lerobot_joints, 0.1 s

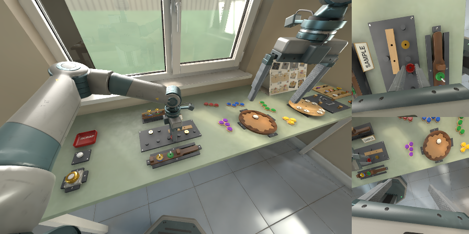R joints 124 51 -94 110 -62 104 -119, 501 -286 321, 0 0 -100, 0 -100 0, 128. L joints 97 23 -106 109 -88 75 18, 543 59 21, 0 0 -100, -92 -40 0, 32. Torso joints 568. Camera 138 6 539, 73 7 -68, 9 -100 0
{"right_j1.pos": 124.4, "right_j2.pos": 51.3, "right_j3.pos": -94.3, "right_j4.pos": 109.5, "right_j5.pos": -61.9, "right_j6.pos": 103.7, "right_j7.pos": -119.1, "right_grip.pos": 100, "left_j1.pos": 97.2, "left_j2.pos": 23.2, "left_j3.pos": -106.2, "left_j4.pos": 108.8, "left_j5.pos": -88.3, "left_j6.pos": 75.4, "left_j7.pos": 17.9, "left_grip.pos": 25, "t1.pos": 568.1}

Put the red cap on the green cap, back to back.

{"right_j1.pos": 124.4, "right_j2.pos": 51.3, "right_j3.pos": -94.3, "right_j4.pos": 109.5, "right_j5.pos": -61.9, "right_j6.pos": 103.7, "right_j7.pos": -119.1, "right_grip.pos": 100, "left_j1.pos": 98.0, "left_j2.pos": 23.4, "left_j3.pos": -105.6, "left_j4.pos": 109.1, "left_j5.pos": -87.4, "left_j6.pos": 76.0, "left_j7.pos": 17.8, "left_grip.pos": 22, "t1.pos": 568.2}
